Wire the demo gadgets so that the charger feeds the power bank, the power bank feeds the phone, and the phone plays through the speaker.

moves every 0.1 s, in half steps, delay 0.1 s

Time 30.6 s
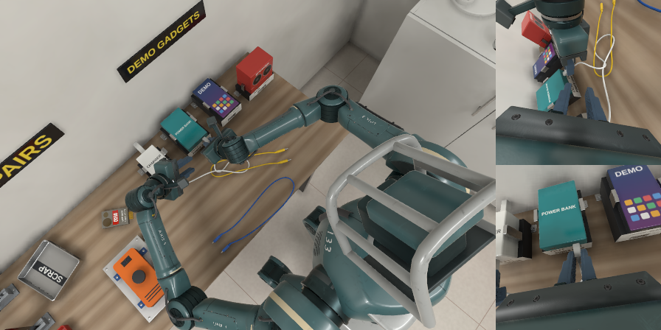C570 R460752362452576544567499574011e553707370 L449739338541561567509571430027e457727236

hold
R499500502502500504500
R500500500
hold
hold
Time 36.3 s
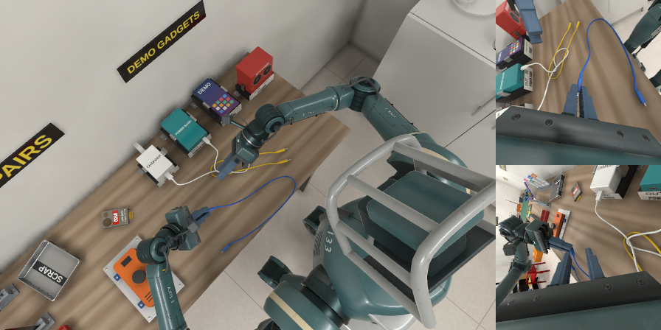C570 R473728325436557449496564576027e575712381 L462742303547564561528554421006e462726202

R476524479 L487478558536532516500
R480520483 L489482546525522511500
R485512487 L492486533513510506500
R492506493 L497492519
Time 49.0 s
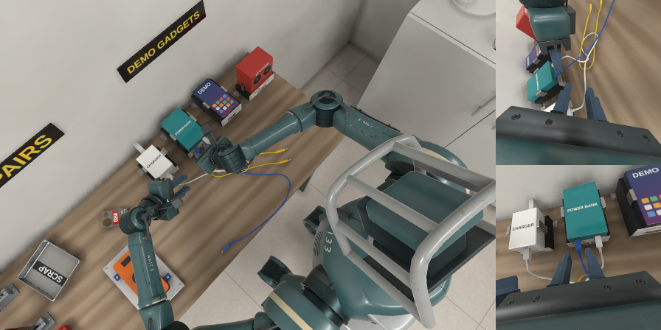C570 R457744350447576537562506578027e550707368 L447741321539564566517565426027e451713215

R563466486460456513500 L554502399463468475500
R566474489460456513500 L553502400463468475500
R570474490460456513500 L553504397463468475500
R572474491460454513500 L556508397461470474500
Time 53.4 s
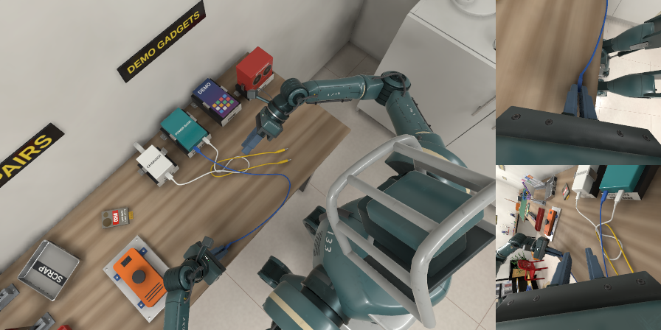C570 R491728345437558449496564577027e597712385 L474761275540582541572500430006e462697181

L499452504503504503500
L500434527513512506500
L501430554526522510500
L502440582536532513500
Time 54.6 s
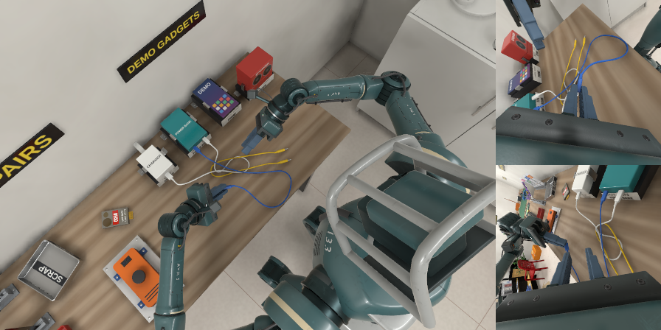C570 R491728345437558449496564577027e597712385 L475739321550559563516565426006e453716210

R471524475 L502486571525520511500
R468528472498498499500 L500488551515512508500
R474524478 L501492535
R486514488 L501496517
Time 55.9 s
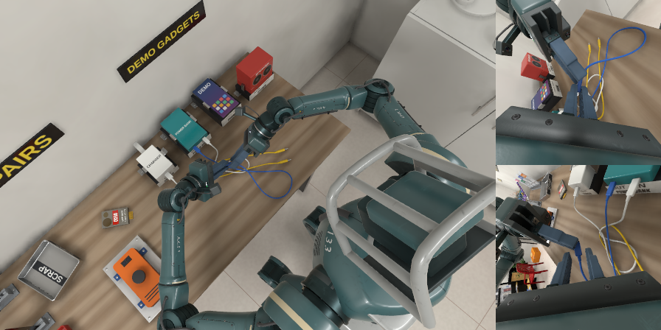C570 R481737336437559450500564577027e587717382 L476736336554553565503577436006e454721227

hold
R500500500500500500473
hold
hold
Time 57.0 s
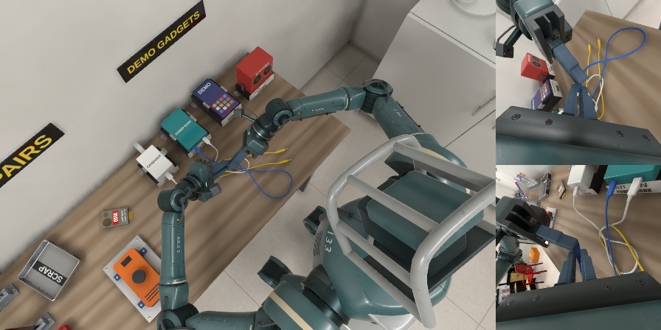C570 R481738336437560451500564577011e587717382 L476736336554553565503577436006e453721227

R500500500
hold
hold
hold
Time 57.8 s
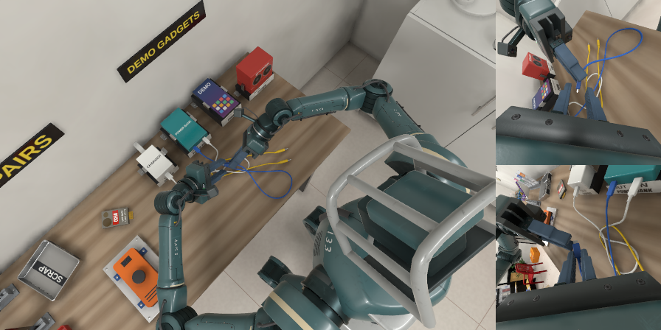C570 R481738336437560450500564577011e587717382 L474734334554553565503577436027e453721226

R530490545515516495500 L476502561493488505500e492484554
R531506562526528491500 L489516586490484505500
R527522572535538488500 L499526589490484505500
R521534577539542486500 L501524581493486505500
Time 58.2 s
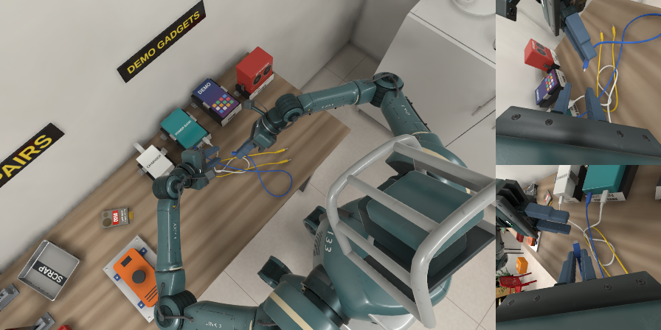C570 R487738346434568469515552584011e593713385 L470735347547558567507573432027e452718235

R514538578539540486500 L498518562496490505500
R508540579539540486500 L499512544497494503500
R502540576537542488500 L499508526
R495540575540542487500 L498504511
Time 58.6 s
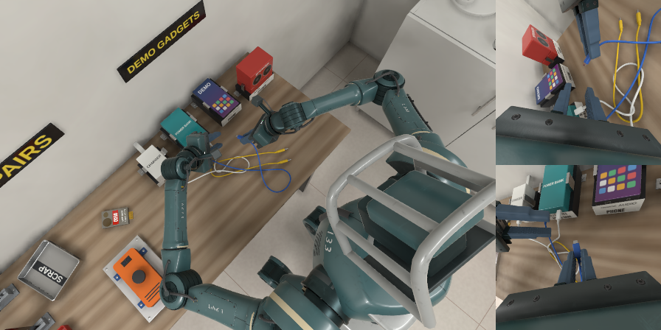C570 R490745362438578508544526586011e593711386 L470739359542561568509571430027e454717247

R486532573536538489500
R477522565529530491500
R474514551519520493500
R474506536
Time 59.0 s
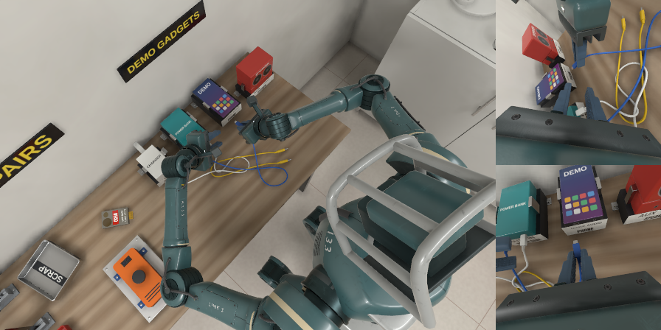C570 R487751377450577541565503576011e584713383 L469739360541561568510571430027e454717249

R480502520
hold
hold
hold
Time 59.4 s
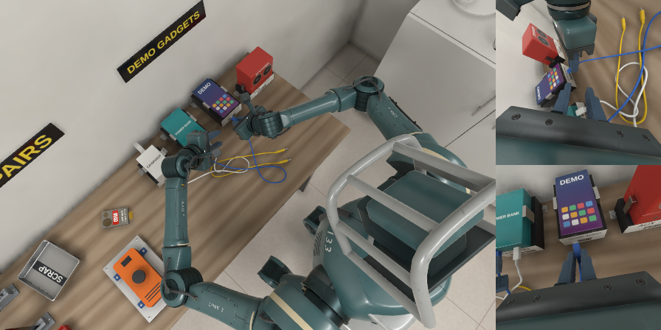C570 R483752381452576543567500574011e580713382 L469739360541561568510571430027e454717249

R499498502
R496498505
R495498506
R495498506
R493498508
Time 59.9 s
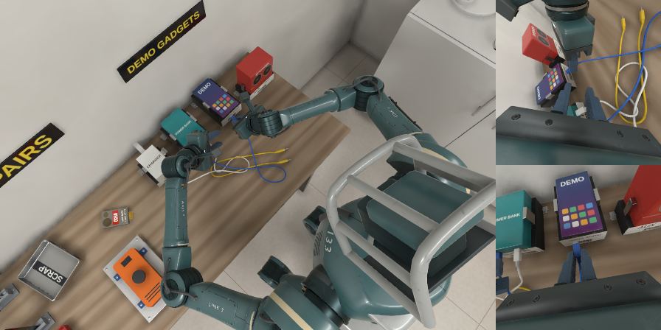C570 R483752381452576543567500574011e579713382 L469739360541561568510571430027e454717249

R493500508
R492500506
R492498506
R491500508
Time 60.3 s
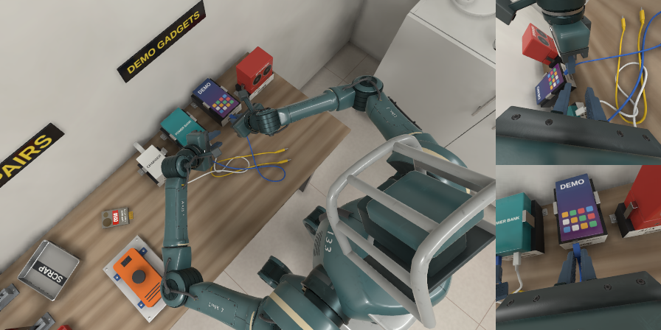C570 R482752383452576543567500574011e579713382 L469739360541561568510571430027e454717249

R488500511 L500500500
R487500512
R484500515
R483500517 L499502502
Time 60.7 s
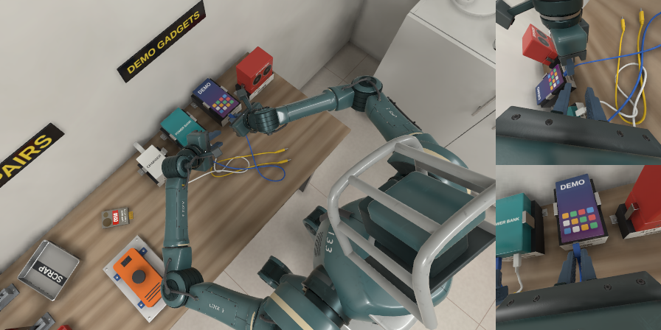C570 R481752383452577543567500574011e578712382 L470739360541561568509571430027e454717249

R484500515
R480500520
R477500523
R497504503500500500500
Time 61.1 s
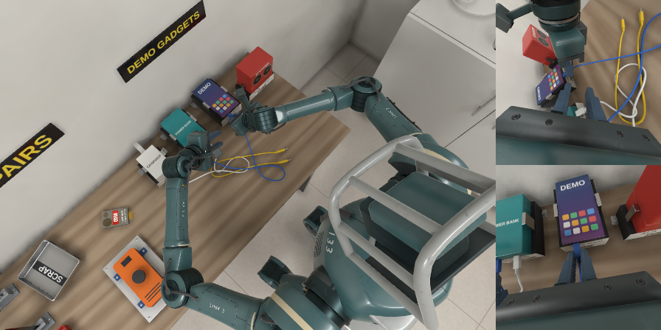C570 R480752384453578542567500574011e577712382 L470738359541561568509571431027e454717249

R497502503503500503500
hold
hold
hold
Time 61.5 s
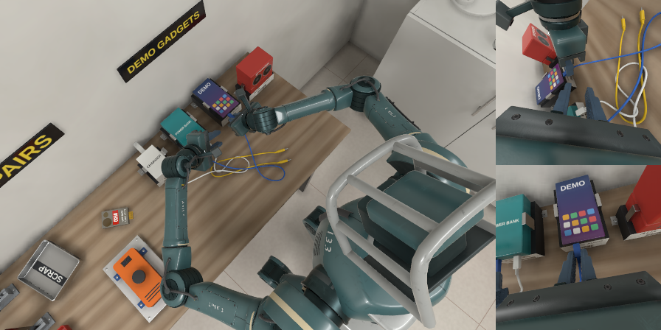C570 R480752383453577543567500574011e577713382 L469739360541561568510571430027e454717249

hold
R499500502500500503500
R503500500
hold
hold
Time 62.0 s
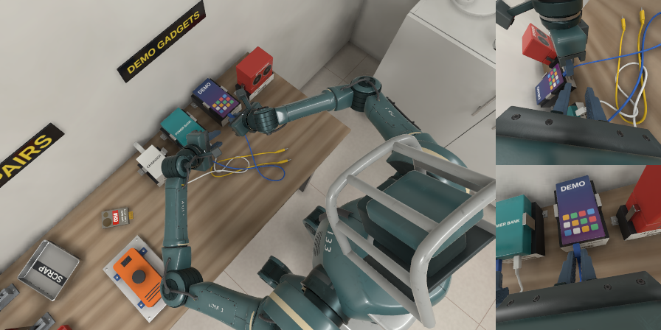C570 R480752384452576543567501574011e578713382 L469739360541561568510571430027e454717249

R503498500500500500513
hold
hold
hold
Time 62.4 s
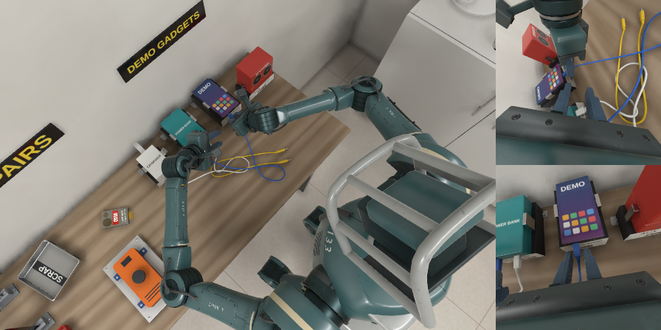C570 R480751384451576543567501574022e578713382 L470739360541561568510571430027e454717249

R501498498 L501500496
R507484492 L509490481
R515464486 L519480461
R527444476 L529468437
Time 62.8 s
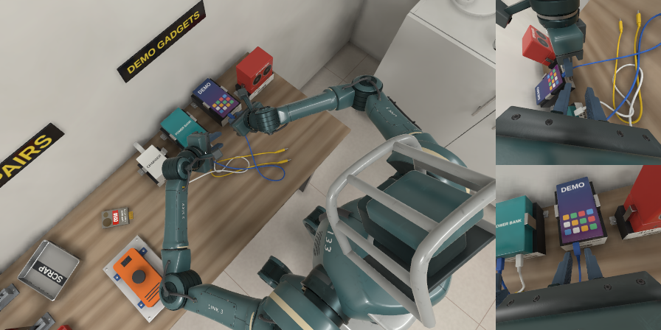C570 R481749382452576543567501574024e578712382 L471737357541561568509571430027e454717247

R537432466500500500503 L535462424
R546430460 L533464426
R548436457 L531468434
R544450462 L524476452
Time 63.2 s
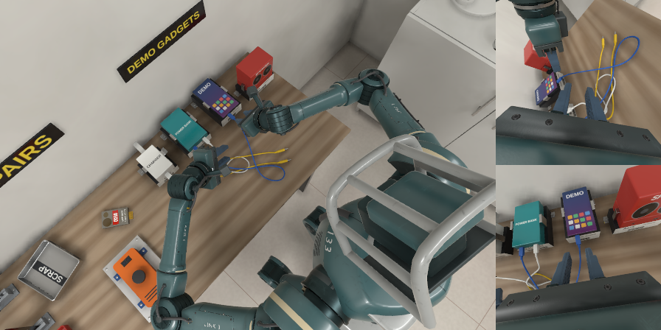C570 R490736375451576543567501574027e581708384 L477730342541561568509571431027e451715234

R536460468 L515484468
R527470476 L508492485
R517478483
R509488492 L500500500
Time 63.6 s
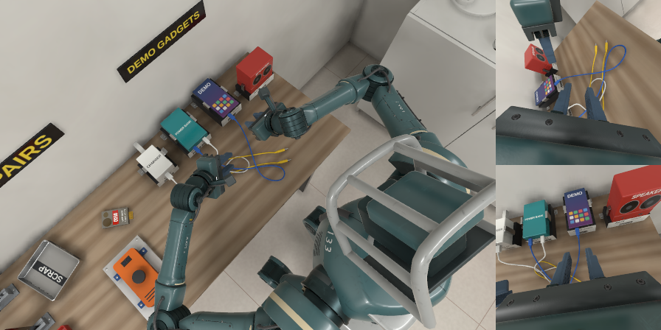C570 R497727369451576543567501574027e583705386 L480727337541561568509571431027e450714227

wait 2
L500500500
hold
B499497500
B499491500
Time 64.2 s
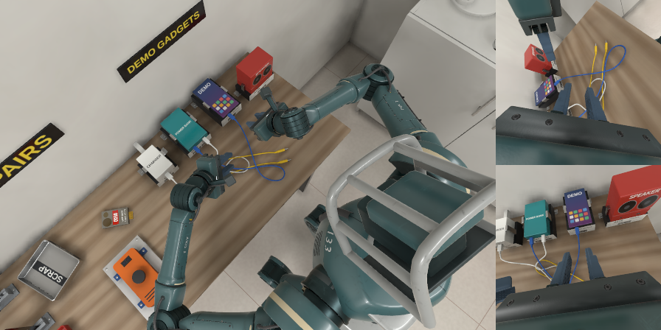C570 R497727368452576543567501574027e583704386 L480727337541561568509571430027e450714227

B499483500
B499477500
B499472500
B498469500
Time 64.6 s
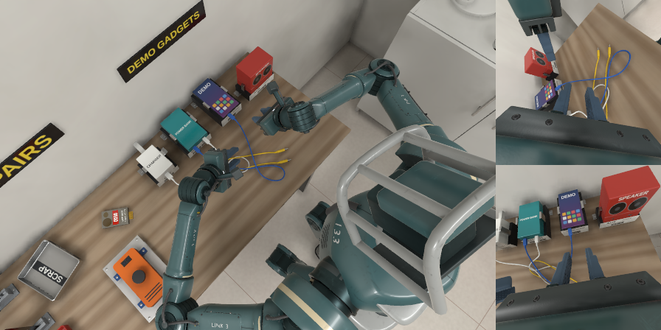C570 R503727374452576543567501574027e587704390 L486727342541561568509571430027e454714231

B498466500
B498464500
B498464500
B498467500
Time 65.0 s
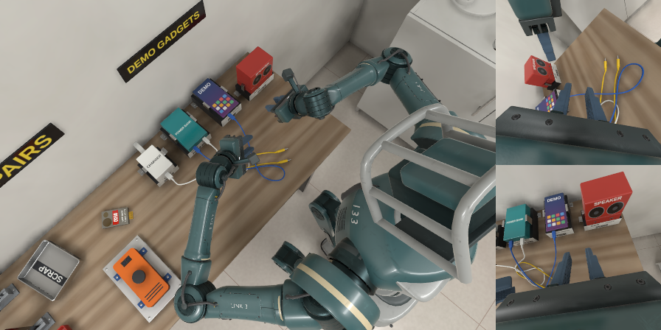C570 R513727384452576543567501574027e597704400 L496727352541561568509571430027e464714241

B498470501
B499474501
B499479500
B499485500
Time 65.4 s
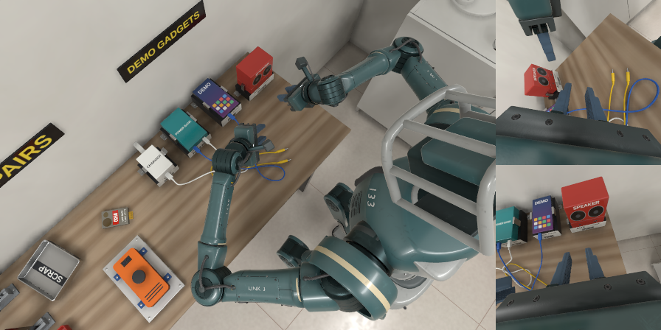C570 R521727391451576543567501574027e606704409 L504727359541561568509571430027e474714250

B499492500
hold
R498500499
hold
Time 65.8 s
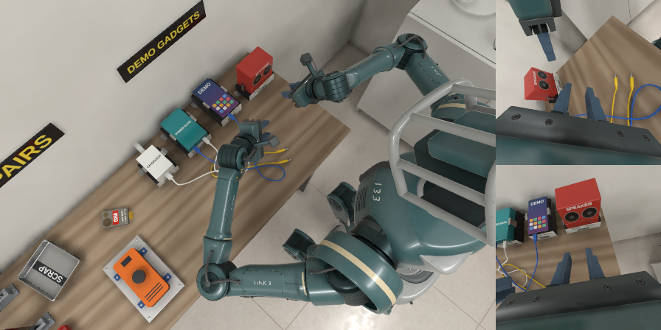C570 R524727394451576543567501574027e610704412 L507727363541561568509571430027e477714253

hold
hold
R517500517 L508516497490498496500
R529500534 L517534493478496491500
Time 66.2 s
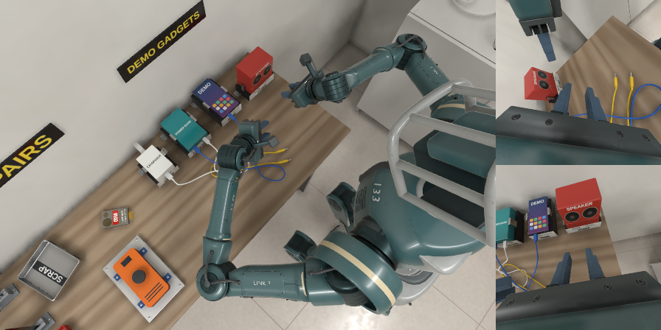C570 R524727394451576543567501574027e609704412 L507727362541561568509571430027e477714253

R534500537 L525544493465492485500
R526500531 L526548491455490482500
R517500517 L529550488451490481500
L529550488451492481500
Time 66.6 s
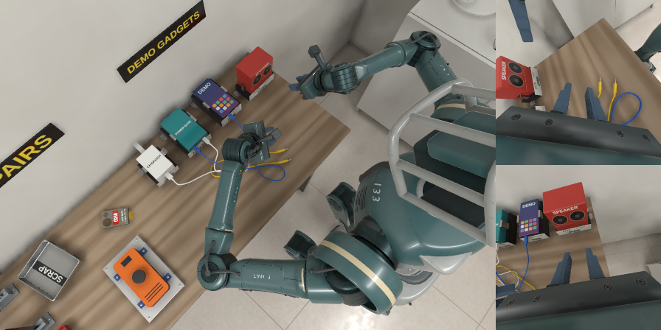C570 R530727401451576543567501574027e619704414 L512737361545572552521548415027e477714258

R500500500 L526550488452490479500
L523548489453490480500
L522548490459492483500
L518546495467494487500
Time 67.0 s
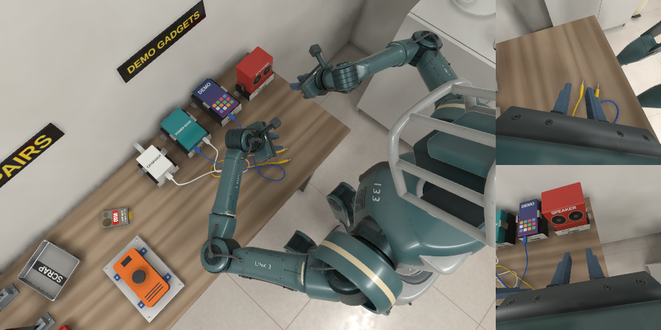C570 R531727401451576543567501574027e620704414 L518747358554579529532513406027e478714268

L513540498480496493500
L507530501
L502516501
L500508500
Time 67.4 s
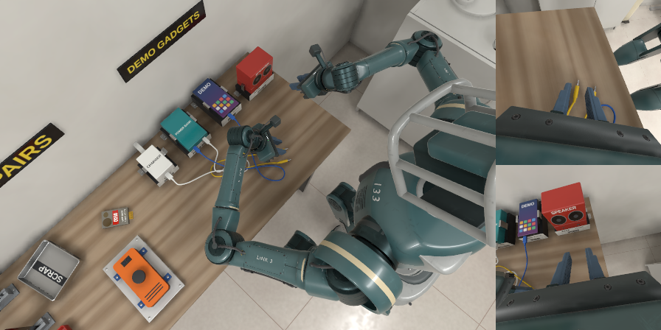C570 R531727401452576543567501574027e620704414 L520755358557579520534499406027e480717272

hold
L500500500
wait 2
L499510502
L497522500501502498500
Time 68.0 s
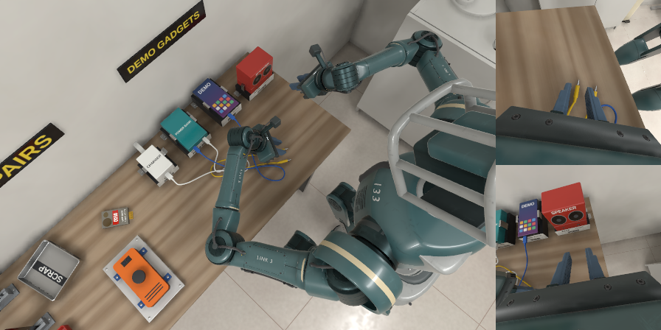C570 R531727401451576543567501574027e620704414 L520755358557579520534500406027e481717272

L498528499
L500522500
L500514500
hold
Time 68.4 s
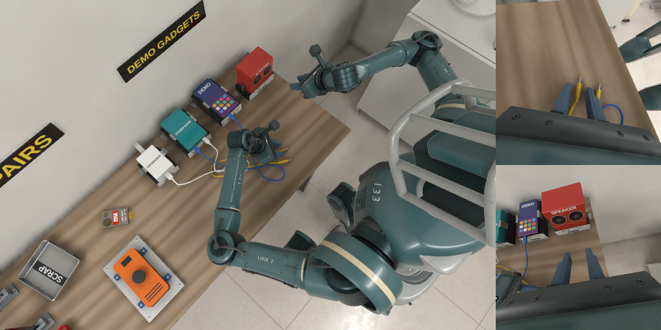C570 R531727401451576543567501574027e620704414 L520760358558579520533500406027e482719272

L500500500
L500498500500498500473
hold
hold
hold
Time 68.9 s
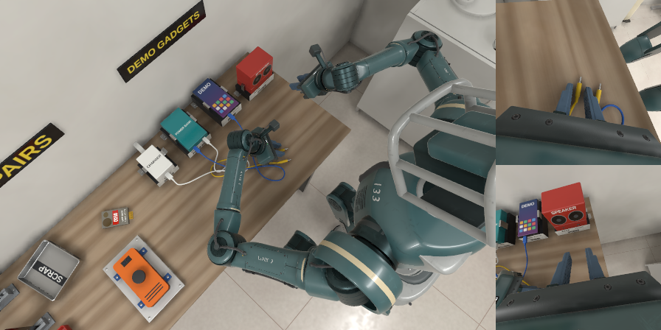C570 R531727401451576543567501574027e620704414 L520760358558579521534500406022e482719272

hold
hold
hold
hold
L500478500
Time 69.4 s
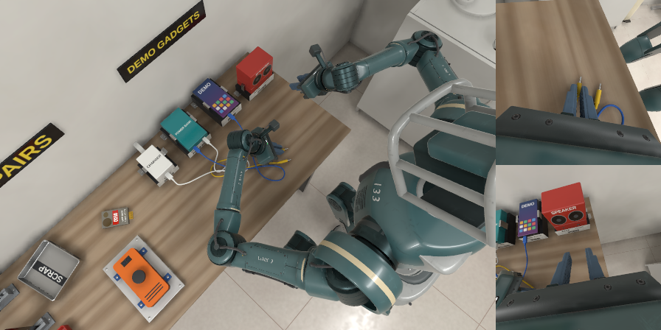C570 R531727401451576543567501574027e620704414 L520760358558579521534500406007e482719272

L499458502500496500500
L495448509502478501500
L491454516500456500500
L486462522500444500500
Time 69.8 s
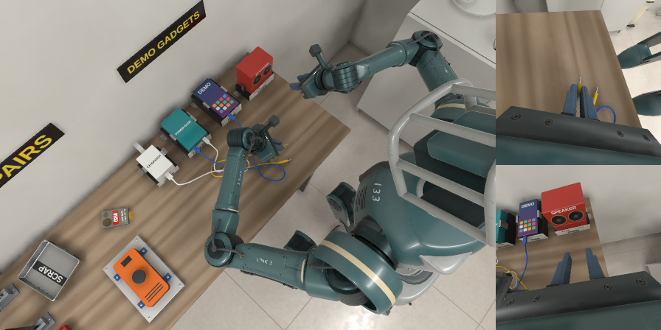C570 R531727401451576543567501574027e620704414 L519752359555579527544501410007e480717271

L485470524500442500500
L482476524500442500500
L479478527502442501500
L475482529502440501500
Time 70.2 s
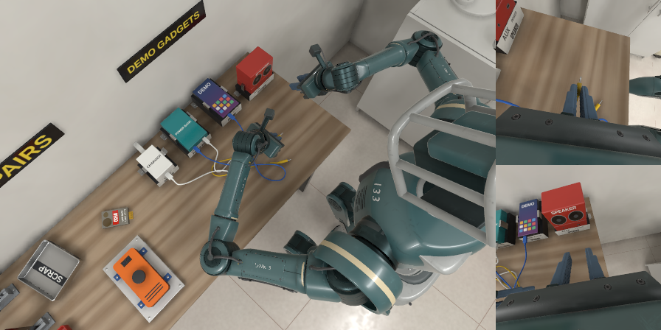C570 R531727401451576543567501574027e620704414 L515746364539579547577500436007e478714266

L475486529500442500500
L472490529500442500500
L471494530500442500500
L471500527500442500500
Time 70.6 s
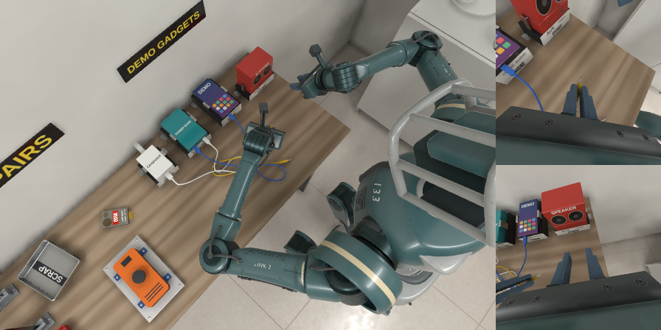C570 R531727401452576543567501574027e620704414 L510743370516579559596501472007e478714267

L471504527500440500500
L470508525502440501500
L469510523502440501500
L470512522500442500500
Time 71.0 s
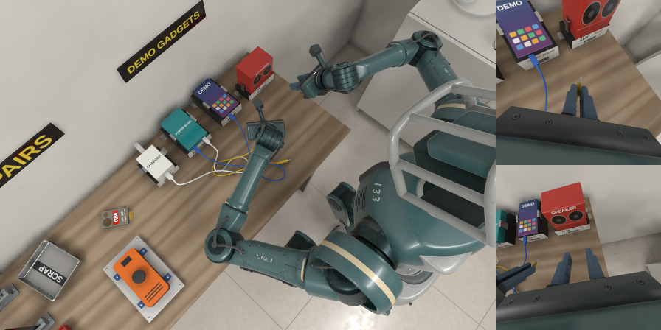C570 R531727401452576543567501574027e620704414 L504744376491579561599501514007e480716273

L472514520500442500500
L473514519500442500500
L471514517500442500500
L469510520500448500500e525496551
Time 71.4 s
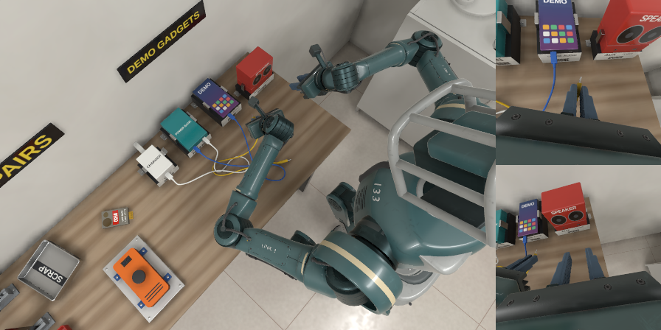C570 R531727401452576543567501574027e620704414 L497747380467579552584500554007e485719283

L468510525500456500500e514478547
L469504526502474501500e507474535
L474502520500490500500
L485498511
